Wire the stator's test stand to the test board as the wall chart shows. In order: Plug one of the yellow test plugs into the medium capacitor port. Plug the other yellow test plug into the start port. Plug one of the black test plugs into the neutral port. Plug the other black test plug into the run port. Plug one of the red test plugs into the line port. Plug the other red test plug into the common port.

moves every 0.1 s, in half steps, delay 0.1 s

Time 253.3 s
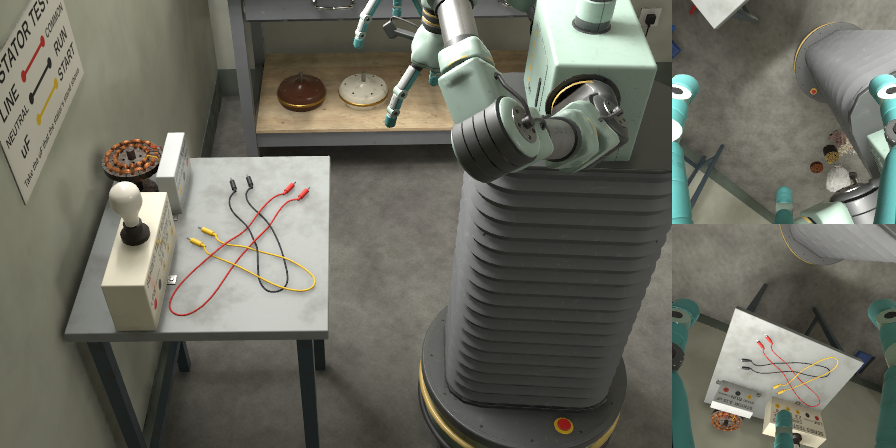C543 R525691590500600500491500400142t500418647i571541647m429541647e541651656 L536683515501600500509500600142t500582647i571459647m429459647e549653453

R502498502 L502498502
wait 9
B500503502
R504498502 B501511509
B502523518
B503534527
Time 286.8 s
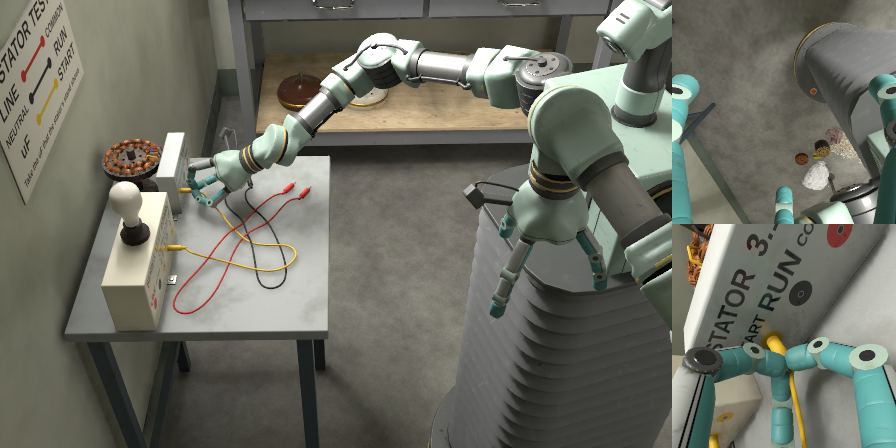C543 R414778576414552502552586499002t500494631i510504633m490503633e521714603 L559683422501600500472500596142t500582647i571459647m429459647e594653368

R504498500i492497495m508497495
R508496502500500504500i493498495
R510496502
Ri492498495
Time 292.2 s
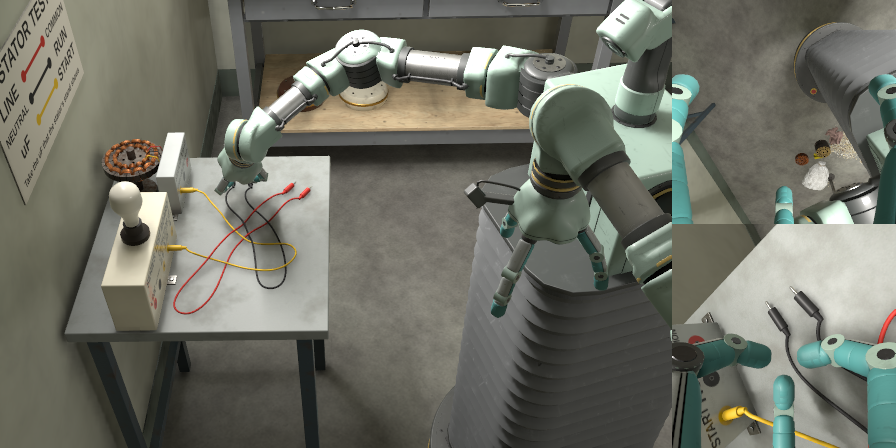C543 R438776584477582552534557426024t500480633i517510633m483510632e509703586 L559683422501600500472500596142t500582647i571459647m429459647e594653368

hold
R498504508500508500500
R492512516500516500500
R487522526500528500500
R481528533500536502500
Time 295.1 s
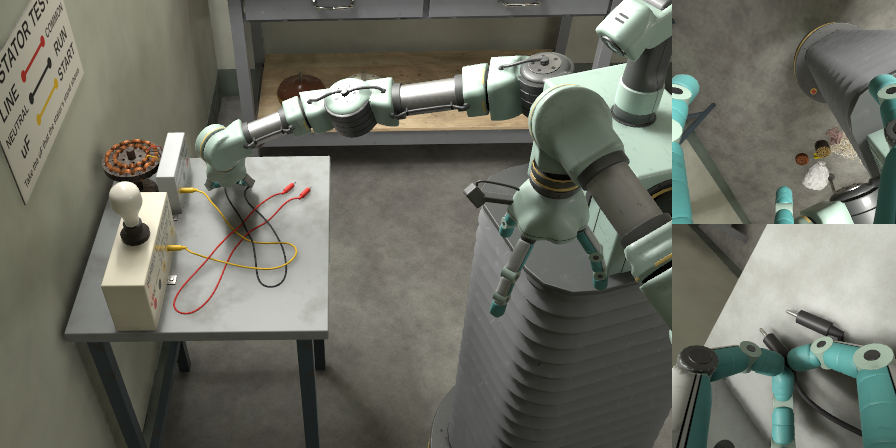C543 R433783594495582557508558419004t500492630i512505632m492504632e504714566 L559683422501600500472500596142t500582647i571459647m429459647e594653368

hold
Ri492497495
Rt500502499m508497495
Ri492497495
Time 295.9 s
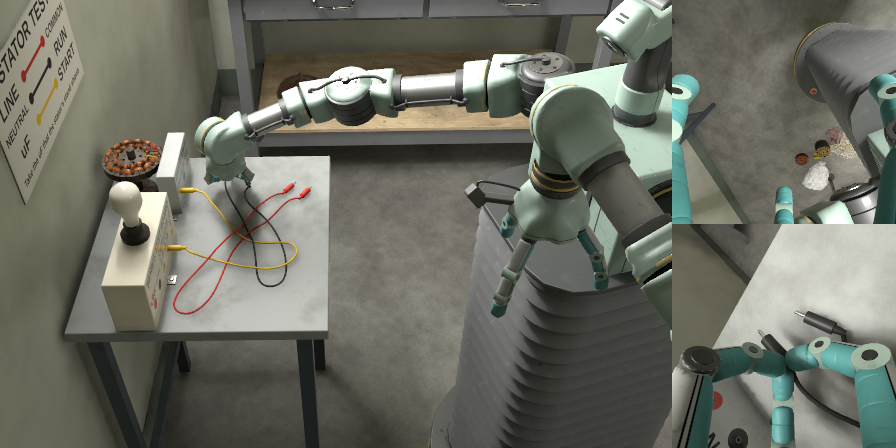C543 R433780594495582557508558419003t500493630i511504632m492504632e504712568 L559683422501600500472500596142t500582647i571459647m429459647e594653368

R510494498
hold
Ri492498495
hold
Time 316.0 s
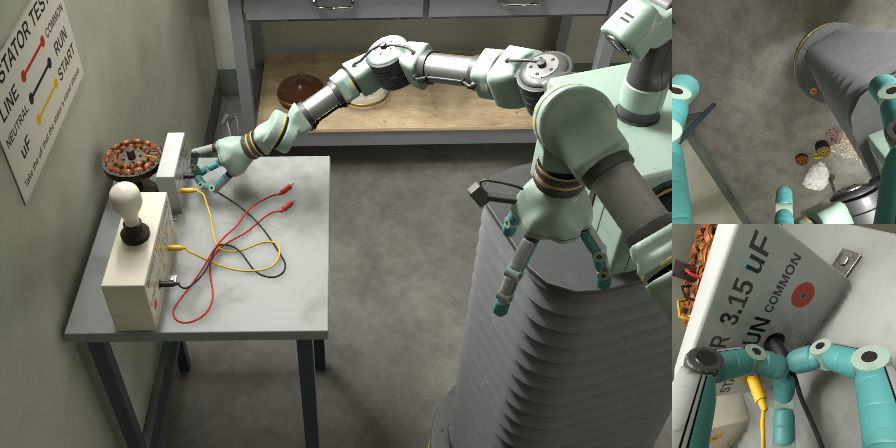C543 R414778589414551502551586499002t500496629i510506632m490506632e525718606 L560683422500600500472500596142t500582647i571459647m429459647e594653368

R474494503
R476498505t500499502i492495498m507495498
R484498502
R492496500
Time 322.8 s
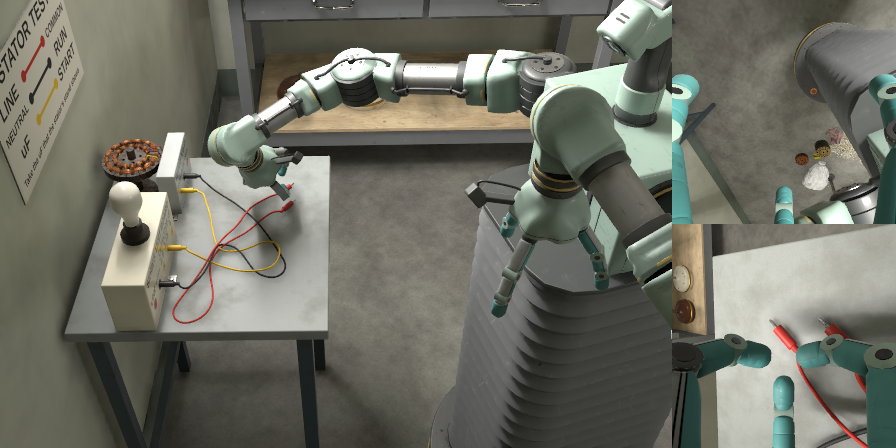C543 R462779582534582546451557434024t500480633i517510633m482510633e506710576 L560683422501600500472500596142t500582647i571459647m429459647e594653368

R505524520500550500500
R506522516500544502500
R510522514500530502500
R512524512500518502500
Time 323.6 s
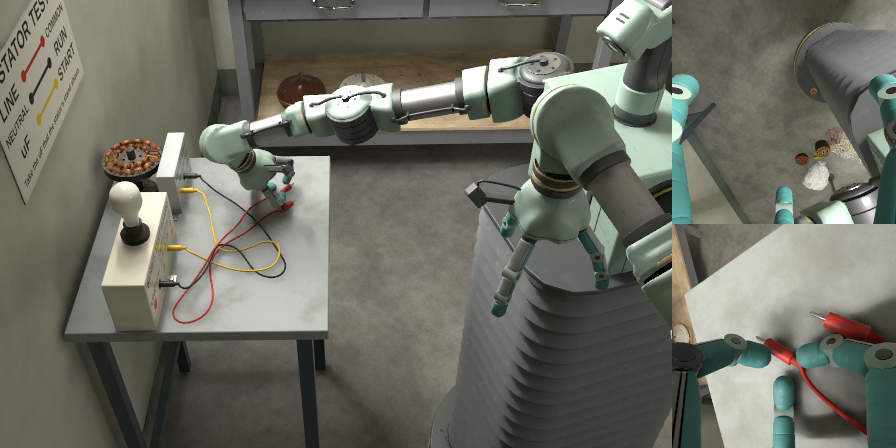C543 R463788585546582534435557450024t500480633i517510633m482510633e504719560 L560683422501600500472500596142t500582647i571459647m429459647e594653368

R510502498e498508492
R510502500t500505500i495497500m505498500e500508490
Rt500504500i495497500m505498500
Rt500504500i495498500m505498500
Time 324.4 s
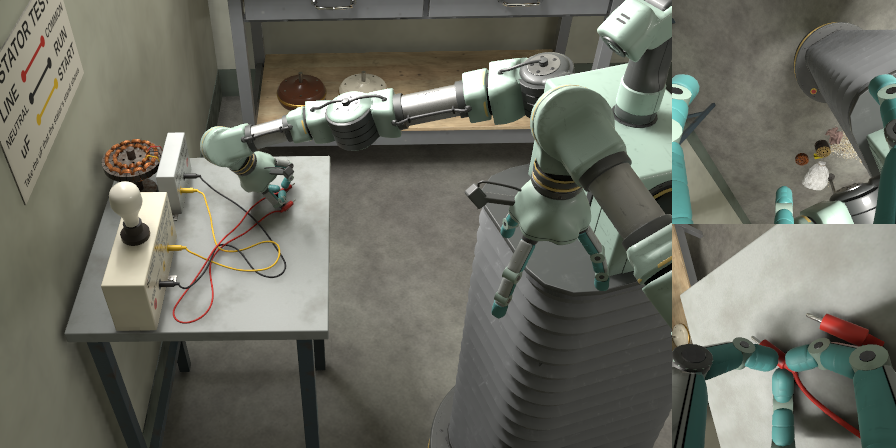C543 R463788585545582535434557451009t500486633i510504633m490505633e504720558 L560683422501600500472500596142t500582647i571459647m429459647e594653368

R510492500i494498497m504499496e499496518
R508484500e501488534
R508472502500500500500i494498496m504498497e501478548
R508462502t500502500i493498496m505497497
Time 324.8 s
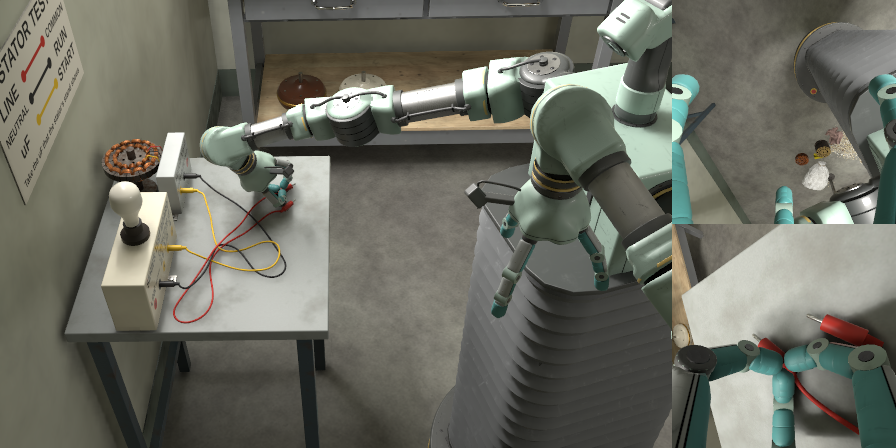C543 R463787585545582535435557450005t500490631i509504633m490505632e505718563 L559683422501600500472500596142t500582647i571459647m429459647e594653368

R510454502t500502499i493497495m506497496
R508456500t500503499i492497495m507497496
R508468500i491497494m508497495
Rt500502499
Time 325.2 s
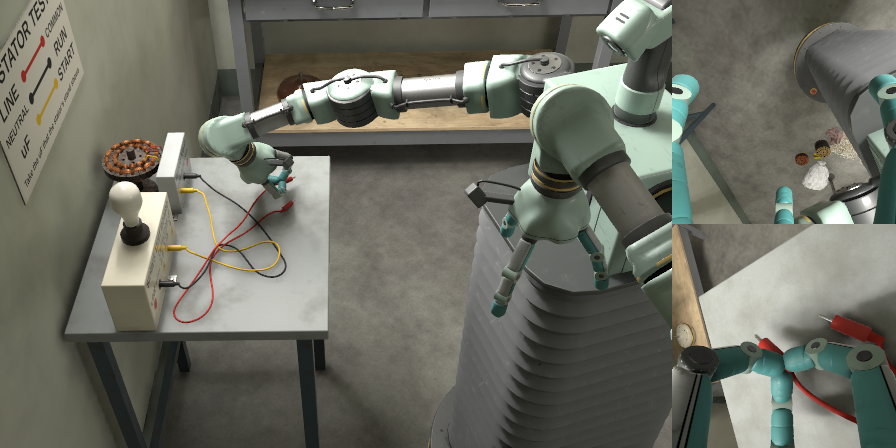C543 R464781585545582535435557450003t500492630i509503633m490504632e505714570 L560683422501600500472500596142t500582647i571459647m429459647e594653368

Rt500502499i491497494m508497495
hold
hold
hold
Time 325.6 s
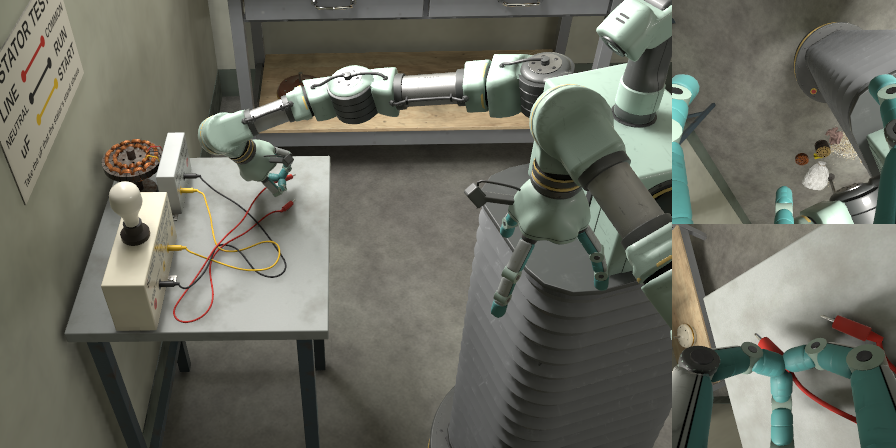C543 R464780585546582535435557450002t500492630i509503633m490503632e505713571 L559683422501600500472500596142t500582647i571459647m429459647e594653368

hold
hold
R508496498
hold
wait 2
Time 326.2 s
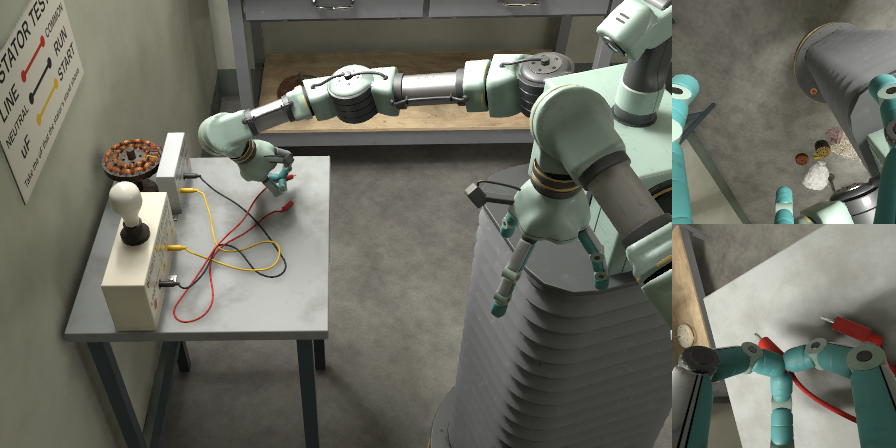C543 R464780585546582535435557450002t500492630i509503633m490503632e505713572 L560683422501600500472500596142t500582647i571459647m429459647e594653368

hold
R504486492502488500500
R499478482502472502500
R493466464504454502500
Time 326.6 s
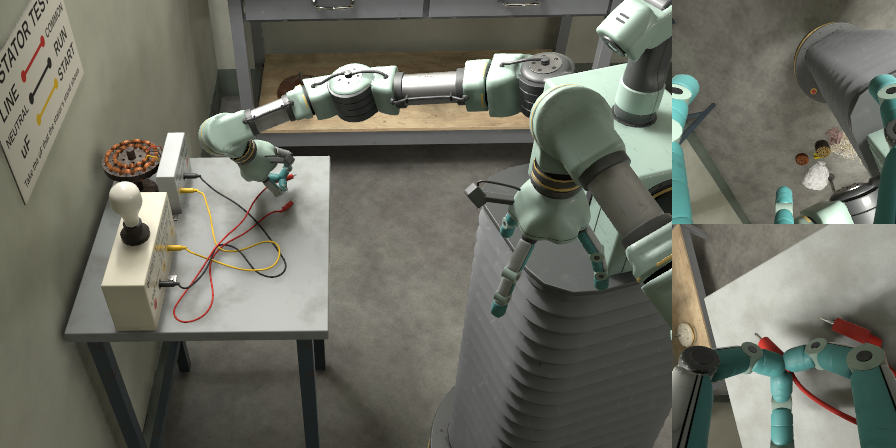C543 R464780585545582536436558449002t500492630i509503633m490503632e505713572 L559683422501600500472500596142t500582647i571459647m429459647e594653368

R488460448506442502500
R482460429506434502500
R477462415508430502500
R473466403506428502500
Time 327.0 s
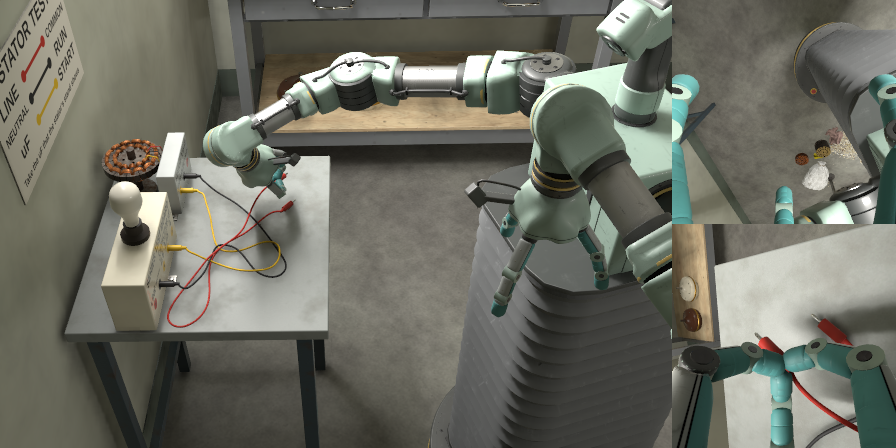C543 R460774575528581552457559432002t500492630i509503633m490503632e506708575 L560683422501600500472500596142t500582647i571459647m429459647e594653368

R469470393506428502500
R464476383506428502500
R462480377508428502500
R460484371508428504500
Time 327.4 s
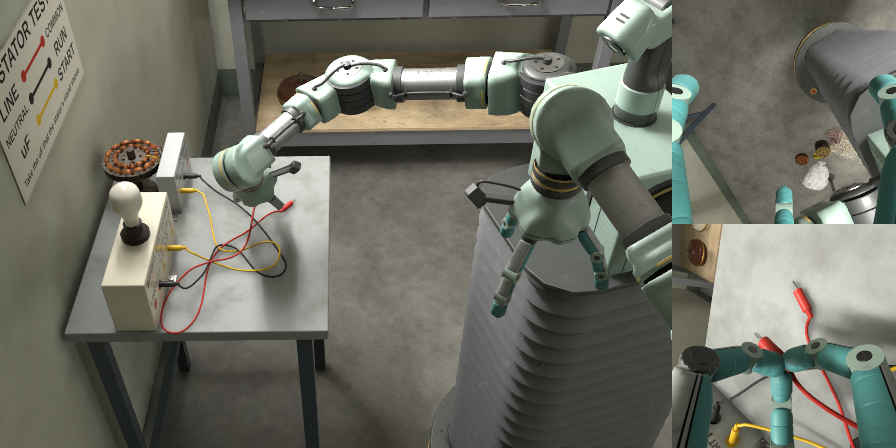C543 R454770558505579561486561422002t500492630i509503633m490503632e503708568 L560683422501600500472500596142t500582647i571459647m429459647e594653368

R458488369508428504500
R456490367506428504500
R454494367506428502500
R452498369506428502500
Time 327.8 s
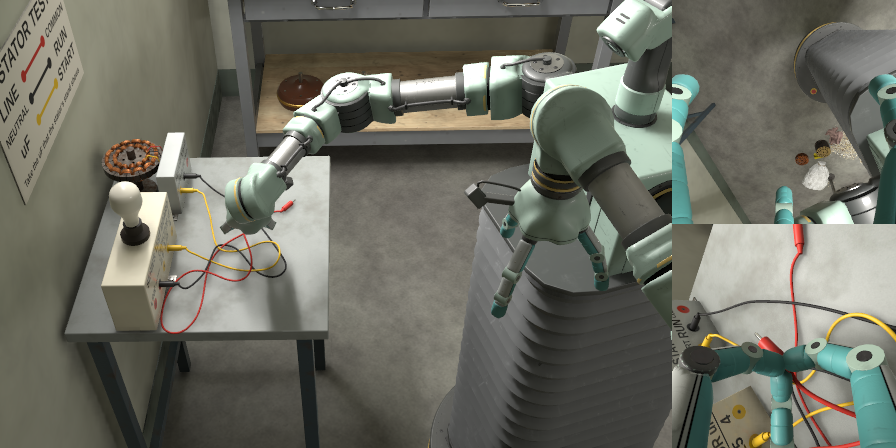C543 R446769538479576561515564425002t500492630i509503633m490503632e502711556 L560683422501600500472500596142t500582647i571459647m429459647e594653368

R452500371506428502500
R452504377506428504500
R450506383506426504500
R451510391508426504500
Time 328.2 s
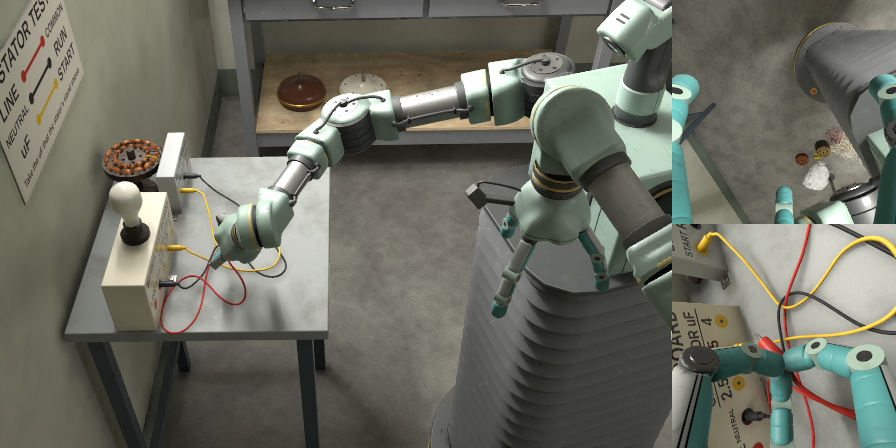C543 R438770520459574553538567436002t500492630i509503633m490503632e502713547 L560683422501600500472500596142t500582647i571459647m429459647e594653368

R451512401508426504500
R451514413508426504500
R454516427506426504500
R454518441506426502500
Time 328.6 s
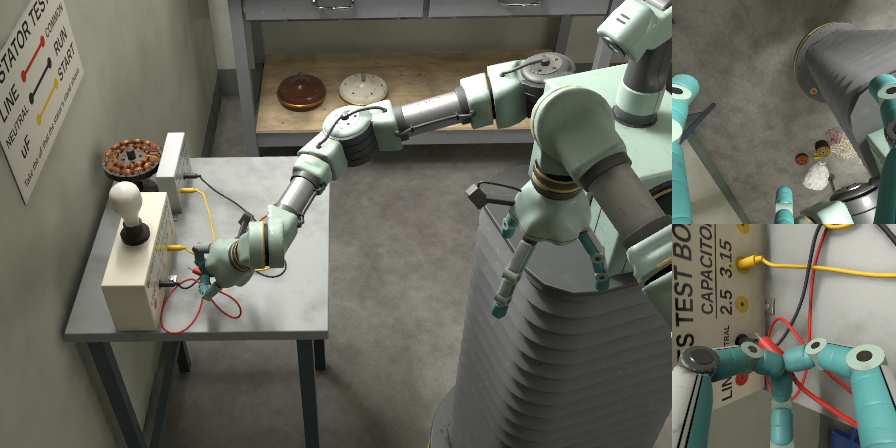C543 R429772502439571534561570462002t500492630i509503633m490503632e503716540 L560683421501600500472500596142t500582647i571459647m429459647e594653368

R457520457506428502500
R463518475504438502500
R474514489504450504500
R484508498502468502500
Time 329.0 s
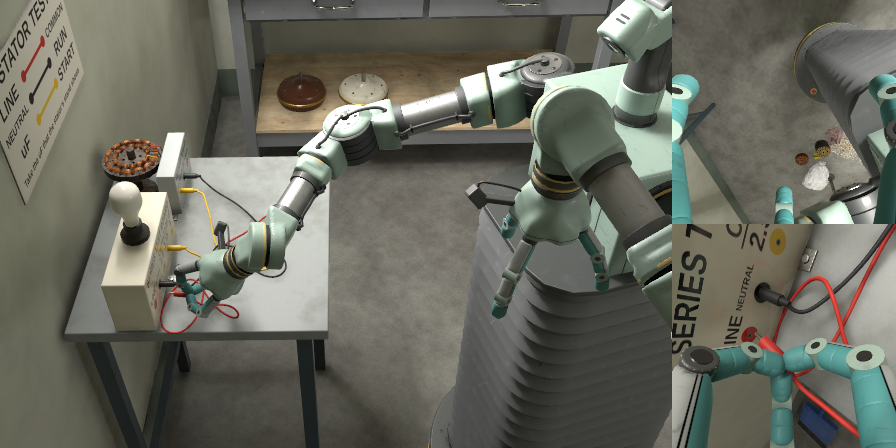C543 R422775495430570513569571487002t500492630i509503633m490503632e503717544 L560683422501600500472500596142t500582647i571459647m429459647e594653368

R494502500
hold
hold
hold
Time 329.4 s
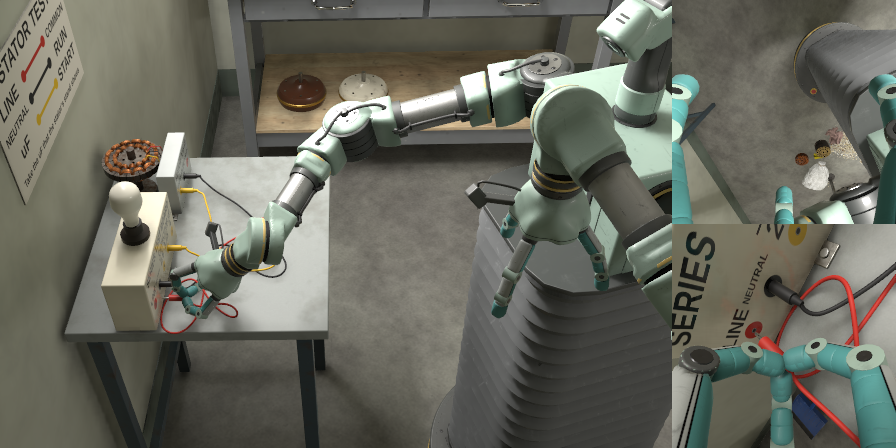C543 R421776495429570508570572493002t500492630i509503633m490503632e503717546 L560683422501600500472500596142t500582647i571459647m429459647e594653368

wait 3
R500498504
hold
R500498504
hold
hold
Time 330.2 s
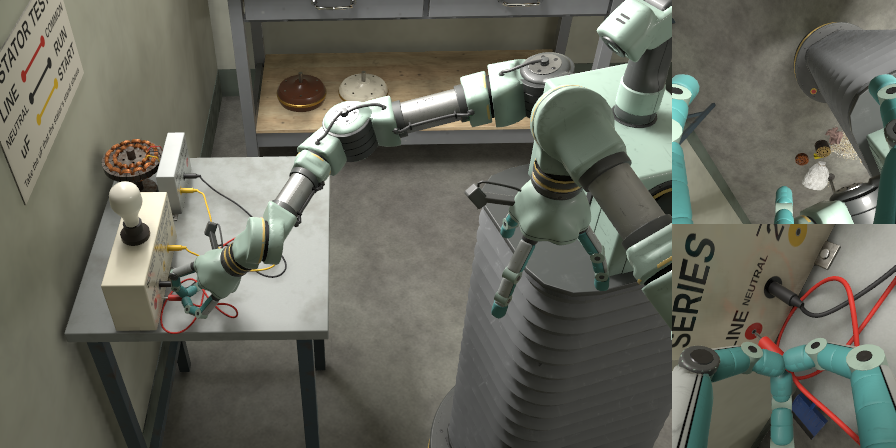C543 R421776495429570508570571493002t500492630i509503633m490503632e503717546 L560683422501600500472500596142t500582647i571459647m429459647e594653368

R496502500
R490506498500498500500
R488510496
R488510496
R488508496
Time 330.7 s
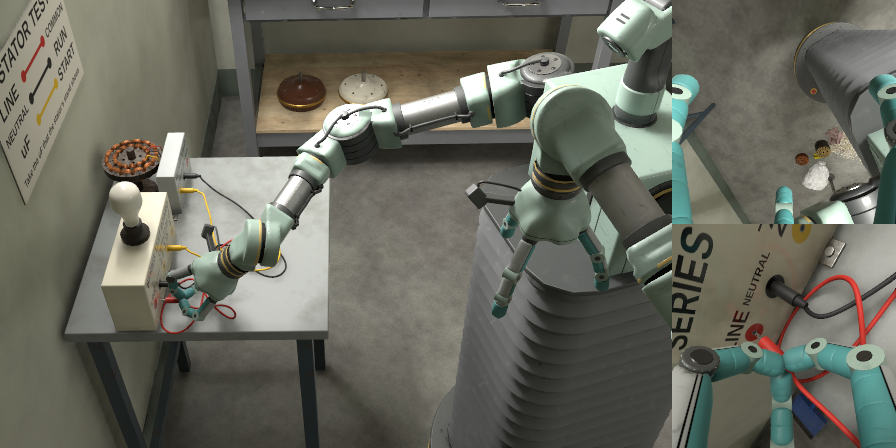C543 R419778495429570507570571493002t500492630i509503633m490503632e503718544 L560683422501600500472500596142t500582647i571459647m429459647e594653368

R490506496
R490502496
R492500500498500502500
R492496502498496508500
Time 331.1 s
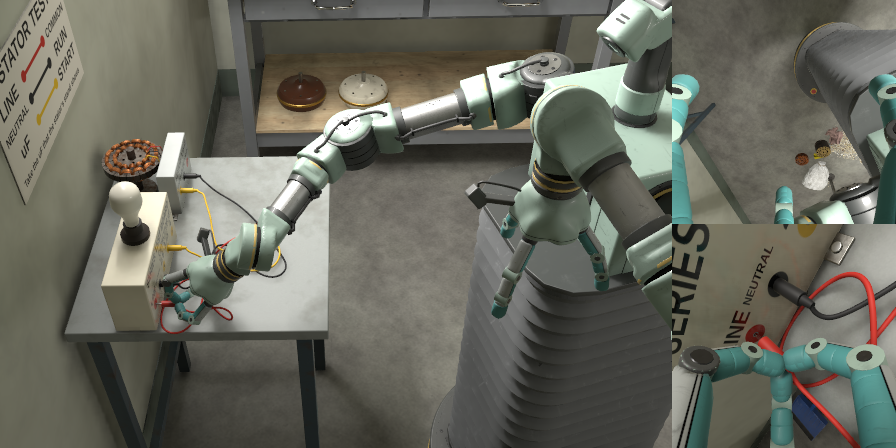C543 R417779494429570507570571493002t500493630i509503633m490503632e504719541 L560683422501600500472500596142t500582647i571459647m429459647e594653368

R492494504500490512500
R492492506503488518500
R492492506501486518500
R494494504500490514500m508497495e500500512
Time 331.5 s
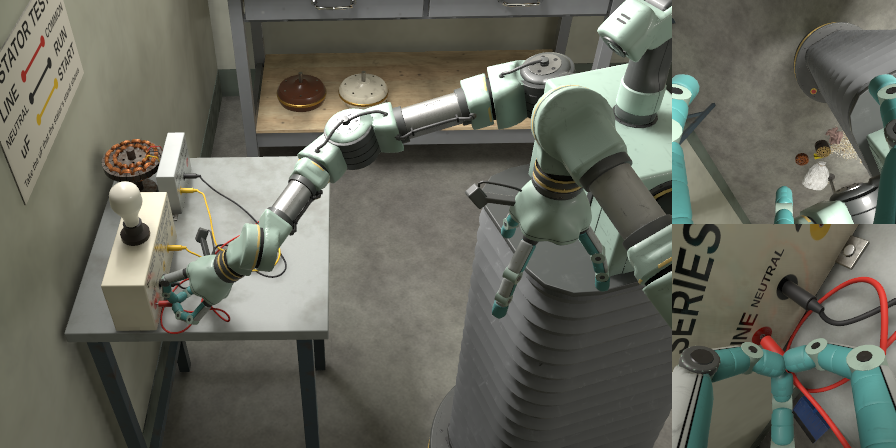C543 R415779494424565503564576497002t500493630i509503633m490504632e504720544 L560683422501600500472500596142t500582647i571459647m429459647e594653368

hold
hold
hold
R496494504500500502500
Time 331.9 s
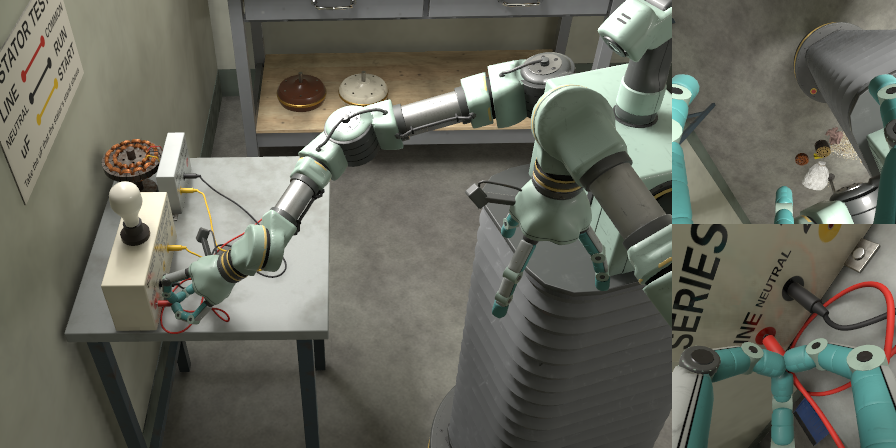C543 R415778494422562501562578499002t500493630i509503633m490504632e504719545 L560683422501600500472500596142t500582647i571459647m429459647e594653368

hold
hold
R492496504501500518500
R486496504501500530500
R480498505501500530500
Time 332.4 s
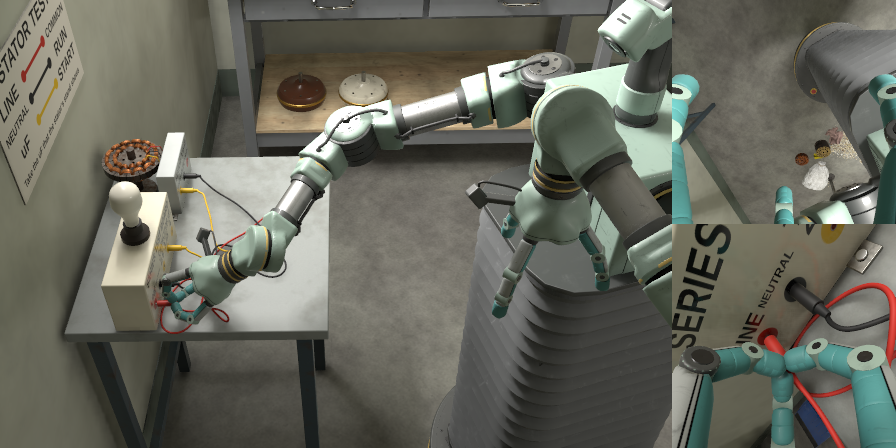C543 R415778494419559501559581499002t500493630i509504633m490504632e504720545 L560683422500600500472500596142t500582647i571459647m429459647e594653368

R474496505
R474496501
R472494501
R470492503
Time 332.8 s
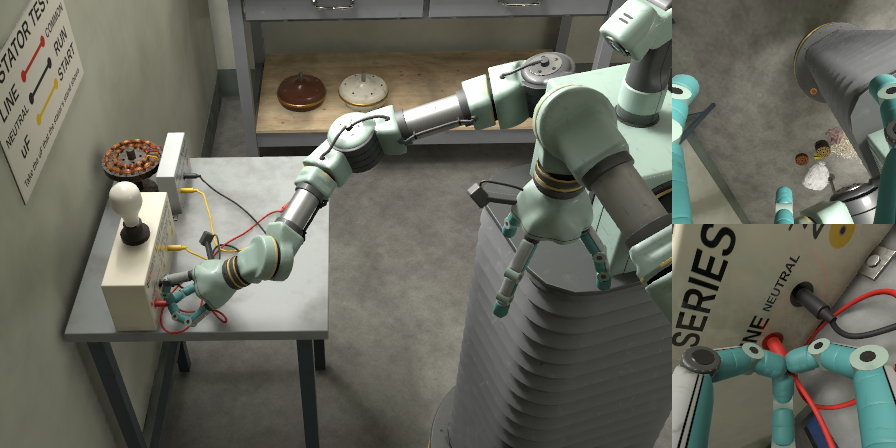C543 R413778494414551501551586499003t500494629i510505631m490505631e505723544 L560683422500600500472500596142t500582647i571459647m429459647e594653368

R470492505t500500501i491495497m507496497
R472494509t500498502i492496498m505497498
R472496509t500498502m505496499
R480496509
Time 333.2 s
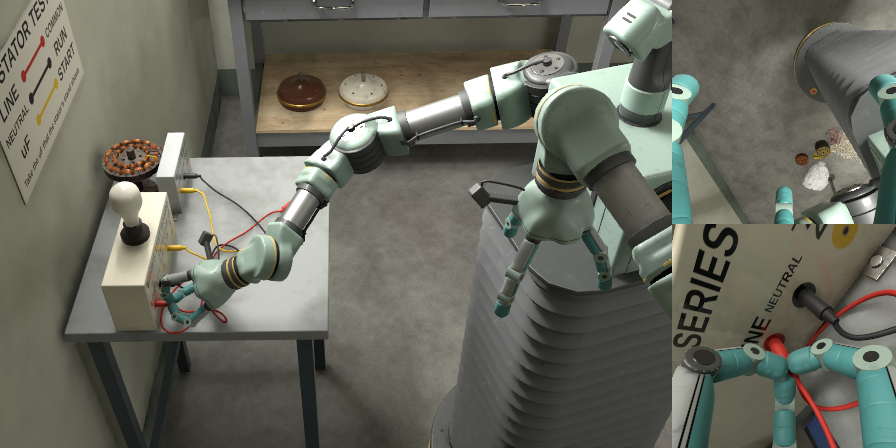C543 R413778494414551501551586499003t500495628i510506631m490506630e505723543 L560683422500600500472500596142t500582647i571459647m429459647e594653368

R490496506
R498496504
R504494504
R508494504
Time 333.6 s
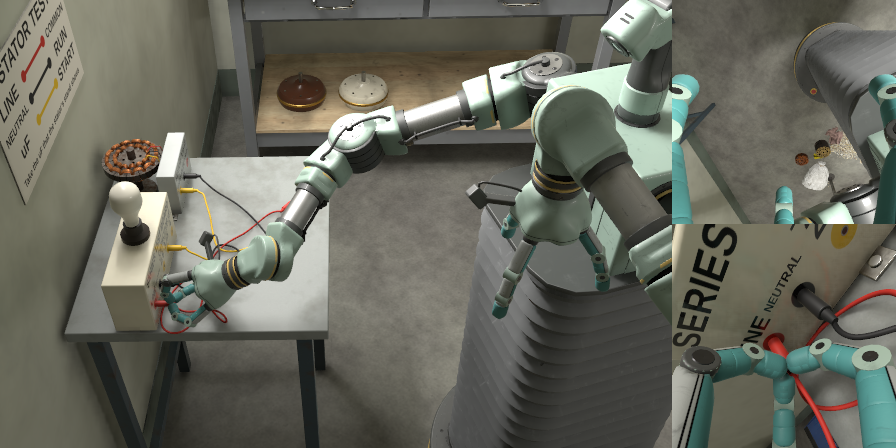C543 R413778494414550501550586500003t500493629i510505632m490505631e505723545 L559683422501600500472500596142t500582647i571459647m429459647e593653368

R510494504
Rt500501500i492496496m507497496
R508494502i492496495
Rt500502499i491496494m508497495
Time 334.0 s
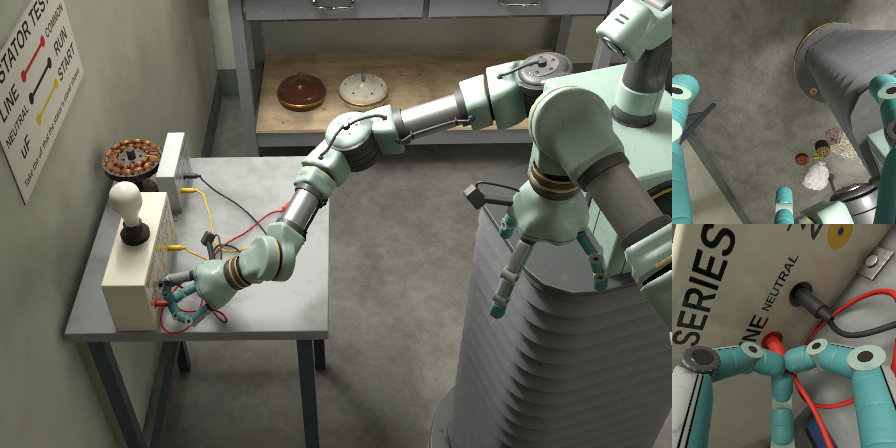C543 R414778494413550501550587499002t500493630i509503633m490504633e504723546 L559683422501600500472500596142t500582647i571459647m429459647e594653368

Rm509497495
hold
Rt500502499i490496494m509497494
R504496502
Rt500503499
Rt500503498
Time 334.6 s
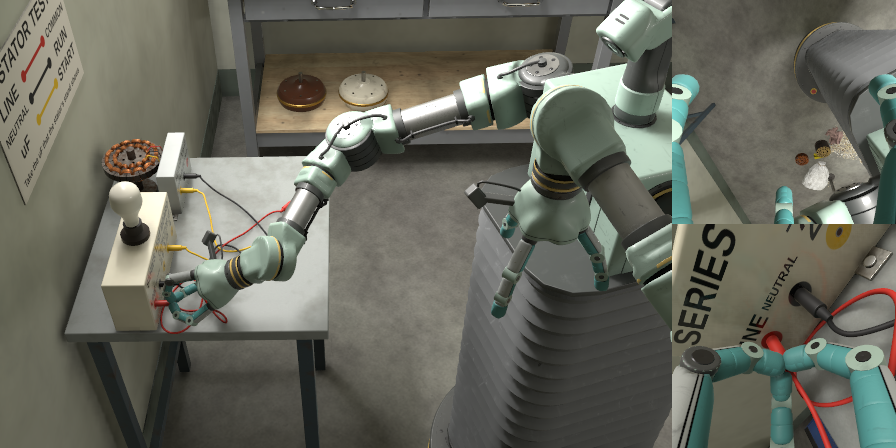C543 R414778494413550501550587499002t500493631i509503634m490503633e505723547 L560683422501600500472500596142t500582647i571459647m429459647e594653368

Rm510497494
hold
R502496502m509497494
Rt500498500i496500496m504500496
R500496502t500491501i504504498m497504498
Rt500488502i508507499m493507499
R504496502i509507500m493507500
hold
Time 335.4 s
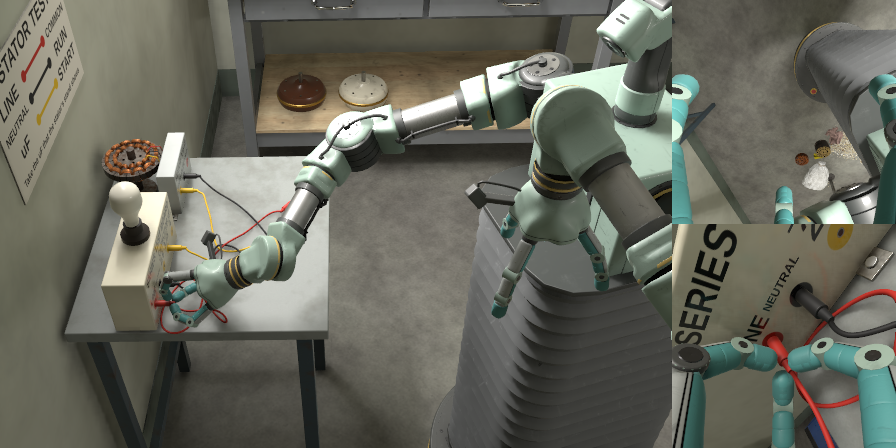C543 R414778494413550501550587499019t500482633i515508632m485509632e505723546 L560683422501600500472500596142t500582647i571459647m429459647e594653368

Rt500498500i503502501m498501501
hold
R502498502
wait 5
R502496500
hold
hold
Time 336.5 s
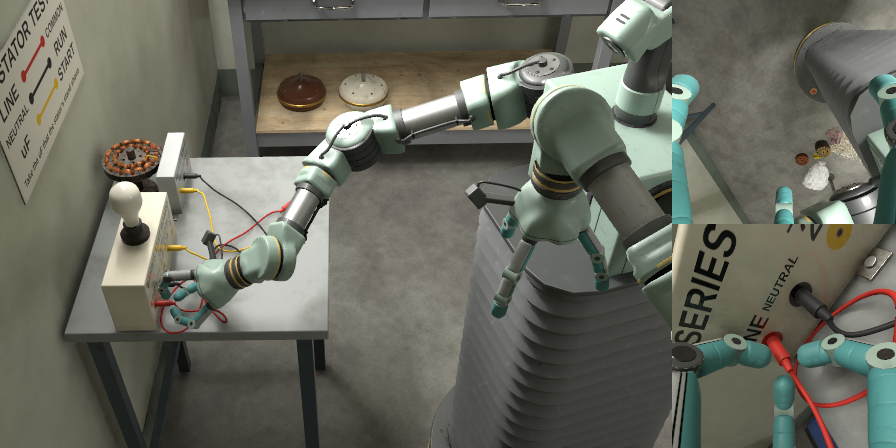C543 R414778494413550501550587499024t500480633i518510633m483510633e505723546 L560683422501600500472500596142t500582647i571459647m429459647e594653368

hold
R510488502500500496500
R520478501500500490500
R532458503499500478500
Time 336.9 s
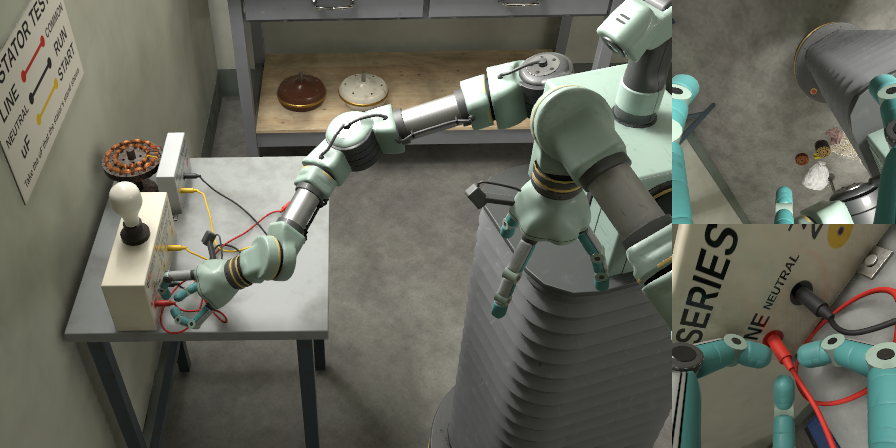C543 R415777494414551501551586499024t500480633i518510633m483510633e504723547 L560683422501600500472500596142t500582647i571459647m429459647e594653368

R540442503499502468500
R540442513495514472500
R539452525493530480500
R541464549492550488500
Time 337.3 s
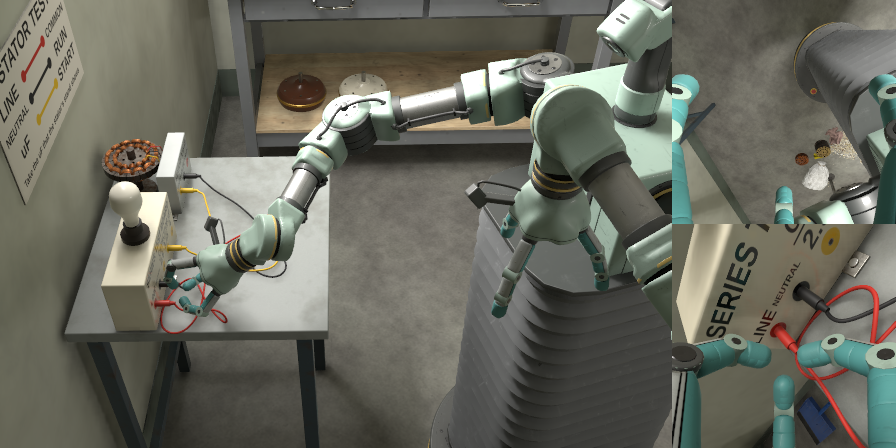C543 R420770494422562503562578496024t500480633i518510633m483510633e503717550 L560683422501600500472500596142t500582647i571459647m429459647e594653368

R546466569490566490500
R555470588490576492500
R561472600490580492500e498492508
R567478612490582492500e499490518
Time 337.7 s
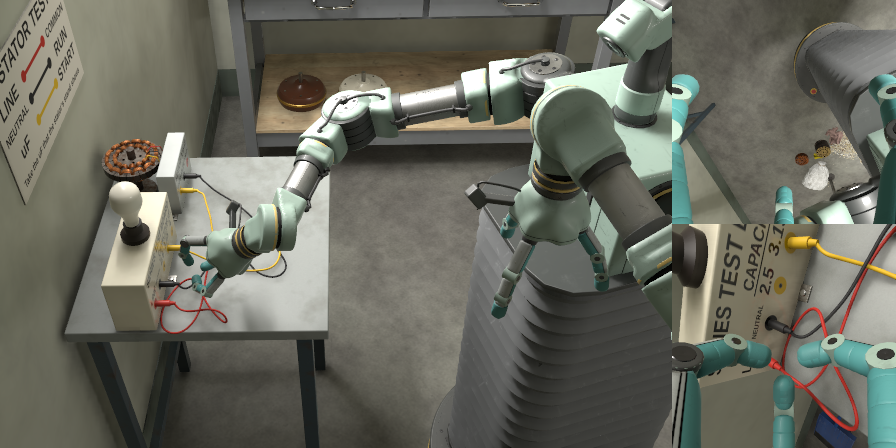C543 R429765508432568528559574467024t500480633i518510633m483510633e502715552 L560683422501600500472500596142t500582647i571459647m429459647e594653368

R570482618490584492500
R572488624490584492500
R574492626490582494500
R574498628490582494500
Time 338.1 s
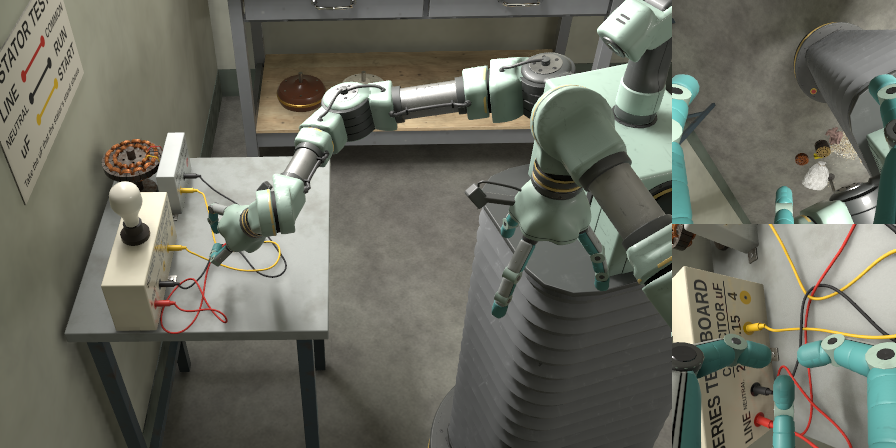C543 R440764527453572550541569440024t500480633i518510633m483510633e503713558 L560683422501600500472500596142t500582647i571459647m429459647e594653368

R572504626490582492500
R570512622490584492500
R568518618490584492500
R561524610490584492500
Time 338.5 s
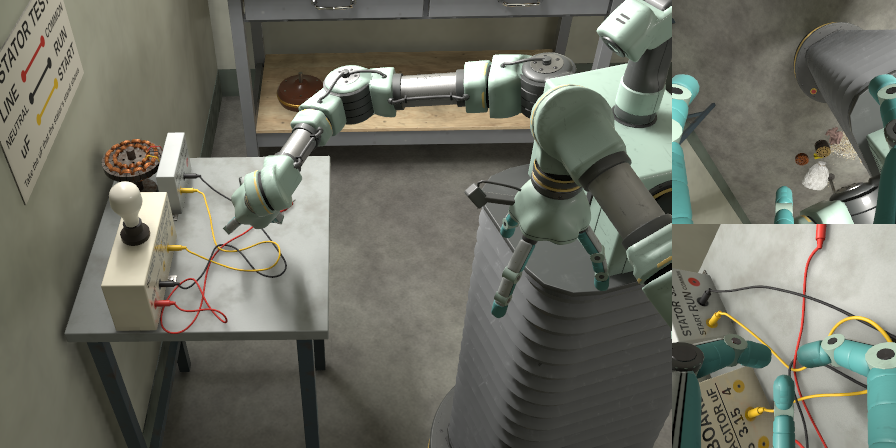C543 R451765546480577561513564424024t500480633i518510633m483510633e503708567 L560683422501600500472500596142t500582647i571459647m429459647e594653368

R555530600490584492500
R547536587490582492500
R538540573490580492500
R528540553490570494500
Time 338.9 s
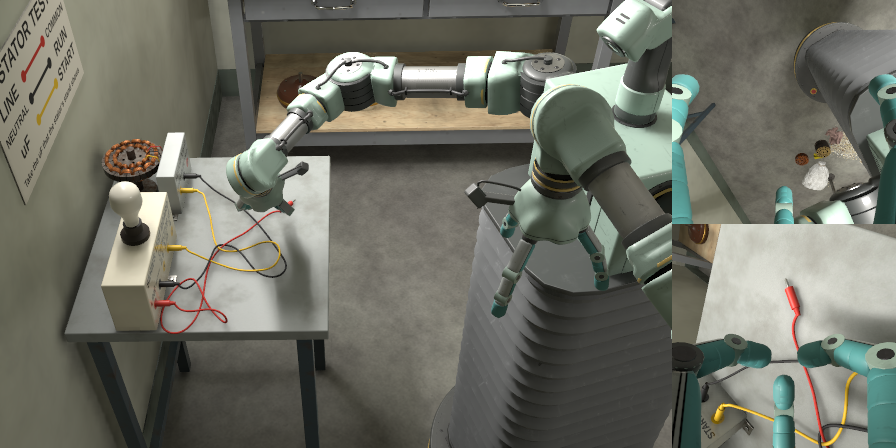C543 R460771561510580559481559422024t500480633i518510633m483510633e505707573 L560683422501600500472500596142t500582647i571459647m429459647e594653368

R519534535492556496500
R511522520496536498500
hold
hold
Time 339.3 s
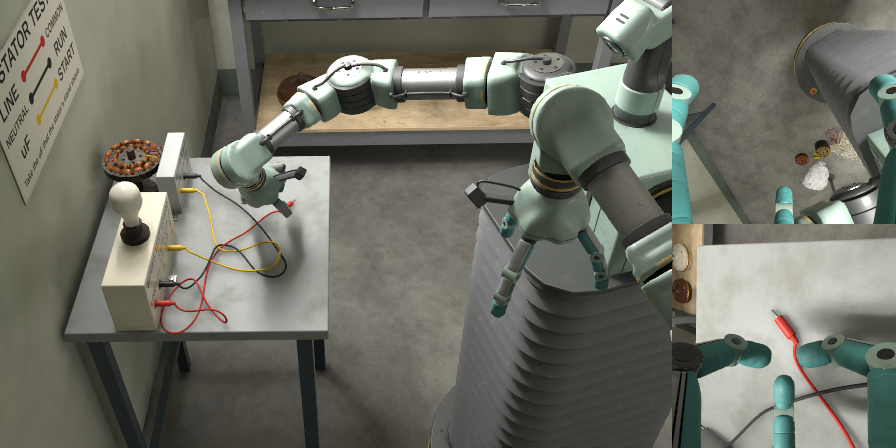C543 R462776565525582551463557427024t500480633i518510633m483510633e505709572 L559683422501600500472500596142t500582647i571459647m429459647e594653368

hold
hold
hold
R506508508498504500500
R509518518498510500500
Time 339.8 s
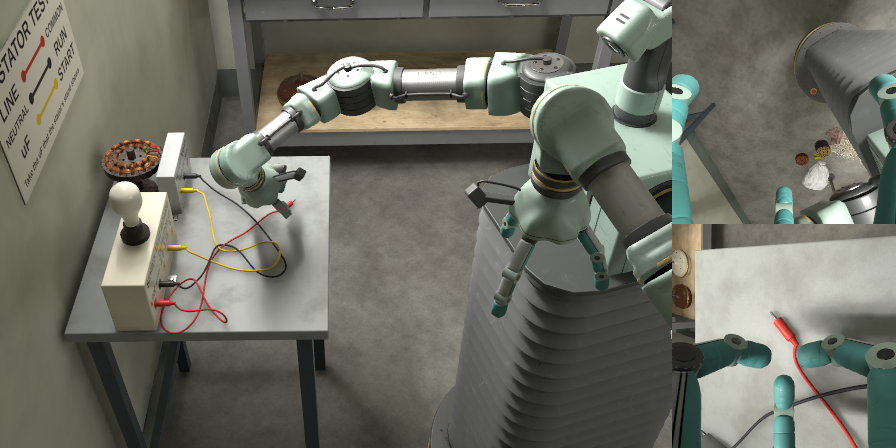C543 R462776565526582551462557428024t500480633i518510633m483510633e505709572 L560683422501600500472500596142t500582647i571459647m429459647e594653368

R513534528500520500500
R515542534500526500500
R515542532500522500500
R513538524500514500500
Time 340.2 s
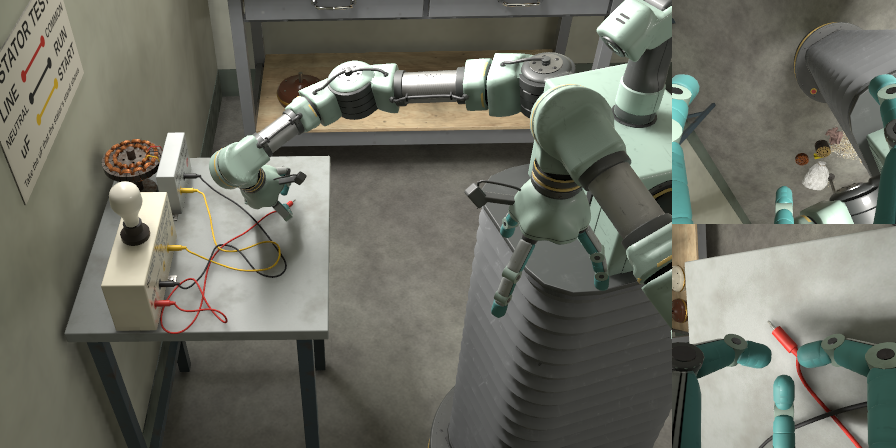C543 R464783569532582547454557432024t500480633i518510633m483510633e506713573 L560683422501600500472500596142t500582647i571459647m429459647e594653368

R510530514
R508526508t500505500i496497500m504498500
R504518502t500506500i495497500m505497500
R504512502
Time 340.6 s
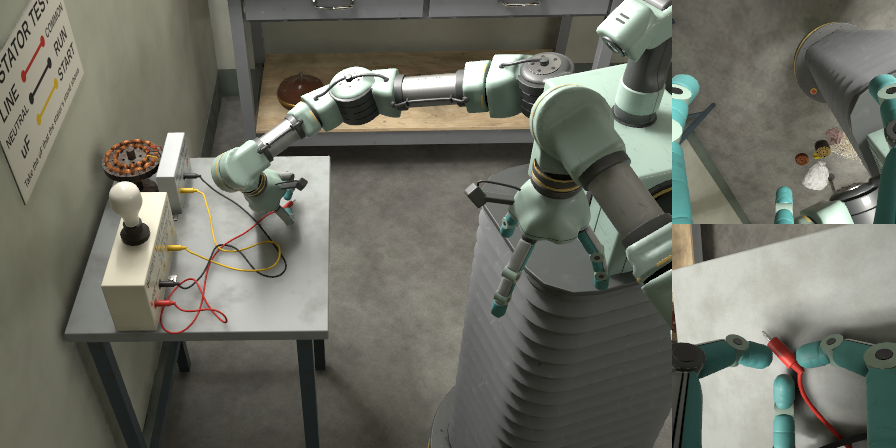C543 R465788571534582546452557434018t500484633i515509633m486508633e506716573 L560683422501600500472500596142t500582647i571459647m429459647e594653368

Rt500504500i495497500m505497500
Rt500504500i495498500m505498500
Rt500504500i495498500m505498500
Rt500500499i498499498m502499498
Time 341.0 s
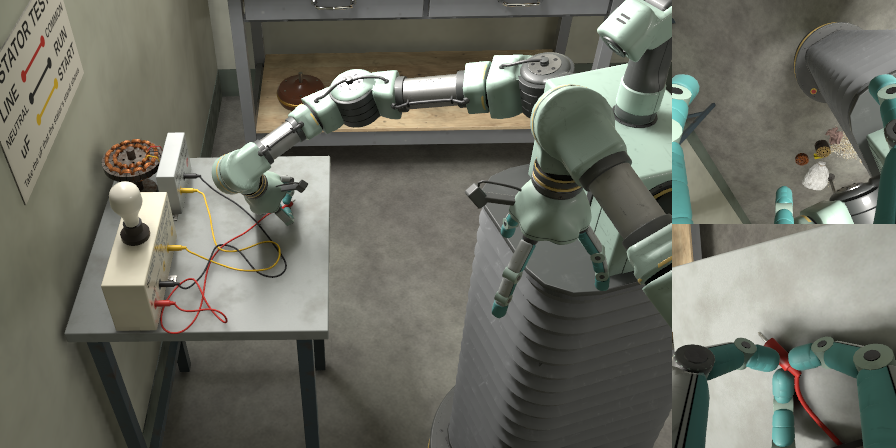C543 R465788571533582546452557433010t500487633i512506634m489506634e506716572 L560683422500600500472500596142t500582647i571459647m429459647e594653368

Rt500501498i495498495m505498495
Ri494497495m506497495
R504494502t500503499
R504488502
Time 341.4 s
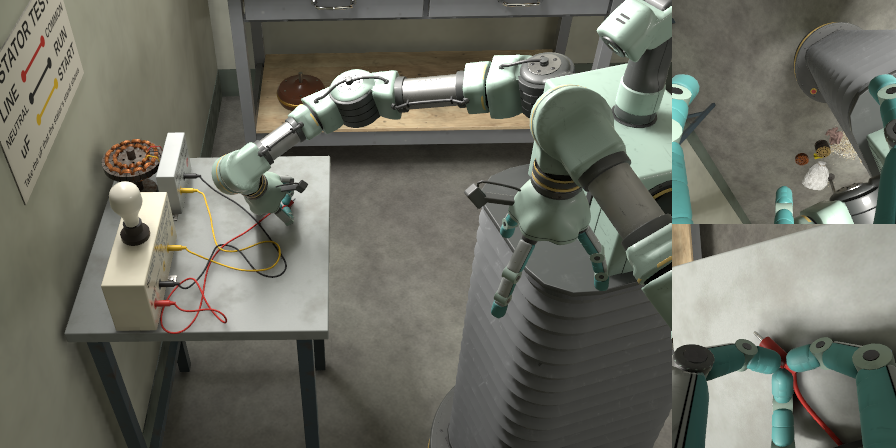C543 R465788571534582546452557433007t500489631i511505632m490504632e506717572 L560683422501600500472500596142t500582647i571459647m429459647e594653368

R504476502
R502466500t500502499i494498496m506498496
R502456500t500502499i493497495m507498496
R502456500t500503499i492497495m507497496
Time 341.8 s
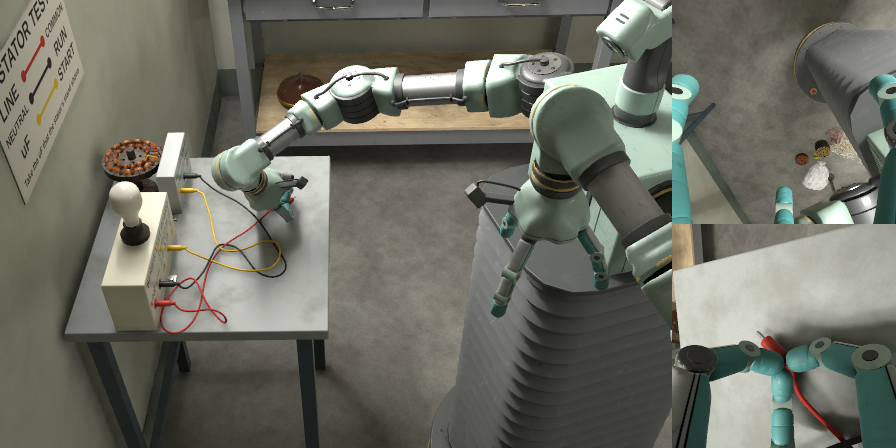C543 R465784571533582547452557433005t500491630i511505632m491504632e506714574 L559683422501600500472500596142t500582647i571459647m429459647e594653368

R504464500
hold
Ri491497495m508498495
Rt500501500
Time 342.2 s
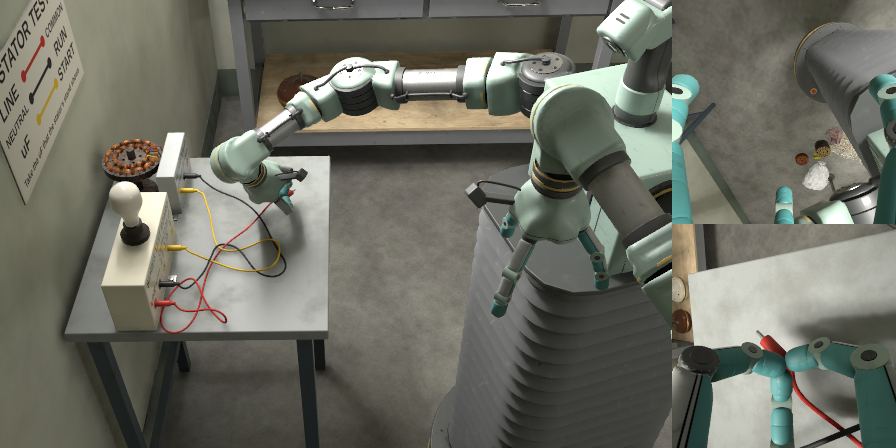C543 R465780571533582546452557433003t500493629i510504632m491503632e506711575 L560683422501600500472500596142t500582647i571459647m429459647e594653368

hold
Rm508497495
R502496502
R500486502500488500500t500502500i491497494
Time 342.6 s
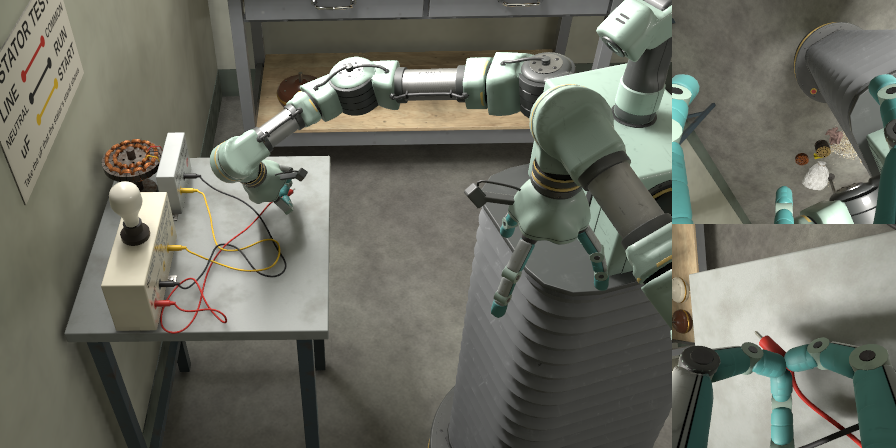C543 R465780571534582546452557433003t500493630i510504633m491503632e506711575 L560683422501600500472500596142t500582647i571459647m429459647e594653368

R496476506502474502500
R490466512504456502500m509497495
R485460518504444502500
R477460525504436502500
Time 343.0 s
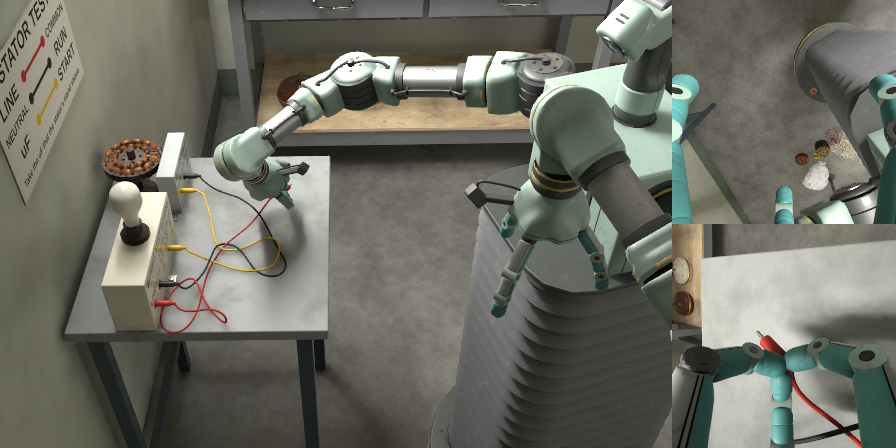C543 R464777573524581553465558426002t500493630i510504633m491503633e507709579 L560683422501600500472500596142t500582647i571459647m429459647e594653368

R471460531504432504500t500502499i491497494
R465466535506430504500
R461470539506430504500
R457476543506430504500
